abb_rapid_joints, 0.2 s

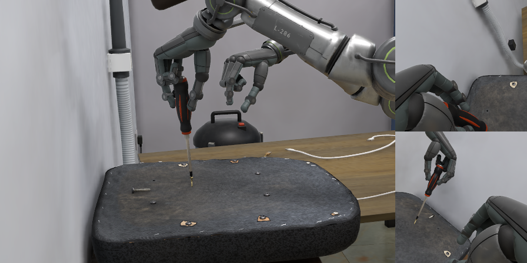R joints 48 12 81 48 -67 -18, 829 -81 373, 27 41 -87, 70 54 47, 14, tips 18 33 148, 18 78 149, 7 52 88, -12 48 79, -26 47 71. L joints 70 17 51 32 -79 -21, 913 172 427, 10 -1 -99, -84 54 -9, 22, tips 18 -36 148, 28 -74 149, 8 -76 149, -11 -48 73, -25 -47 66. Torso joints 480. Camera 677 1450 672, 16 -96 -23, -99 -15 -4
T_ROB_R: MoveAbsJ [47.8,11.9,80.7,47.9,-67.3,-18.2], vmax, fine, tool0;
T_ROB_R: g_MoveTo 14.5;
T_ROB_R: Set_thumb [17.7,32.7,148.3];
T_ROB_R: Set_index [18.2,77.9,149.3];
T_ROB_R: Set_middle [7.2,52.1,88.3];
T_ROB_R: Set_ring [-11.7,48.0,78.9];
T_ROB_R: Set_little [-25.5,46.6,71.0];
T_ROB_L: MoveAbsJ [70.2,16.7,51.2,32.3,-79.0,-20.7], vmax, fine, tool0;
T_ROB_L: g_MoveTo 21.8;
T_ROB_L: Set_thumb [18.1,-35.6,148.0];
T_ROB_L: Set_index [27.9,-73.9,149.0];
T_ROB_L: Set_middle [8.0,-76.4,149.2];
T_ROB_L: Set_ring [-11.4,-47.9,72.9];
T_ROB_L: Set_little [-24.6,-47.3,65.9];
Set_torso [480.3];

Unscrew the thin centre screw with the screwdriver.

T_ROB_R: MoveAbsJ [47.8,11.9,80.5,47.9,-67.2,-18.2], vmax, fine, tool0;
T_ROB_R: g_MoveTo 14.3;
T_ROB_R: Set_thumb [18.0,32.9,148.3];
T_ROB_R: Set_index [17.5,78.4,149.4];
T_ROB_R: Set_middle [7.0,51.9,88.2];
T_ROB_R: Set_ring [-12.5,48.1,78.6];
T_ROB_R: Set_little [-25.4,46.6,71.4];
T_ROB_L: MoveAbsJ [67.3,13.7,59.4,16.6,-82.1,0.5], vmax, fine, tool0;
T_ROB_L: g_MoveTo 6.7;
T_ROB_L: Set_thumb [20.0,-57.6,141.5];
T_ROB_L: Set_index [26.5,-65.2,146.4];
T_ROB_L: Set_middle [7.4,-64.5,144.7];
T_ROB_L: Set_ring [-11.4,-48.8,69.9];
T_ROB_L: Set_little [-24.7,-47.2,63.4];
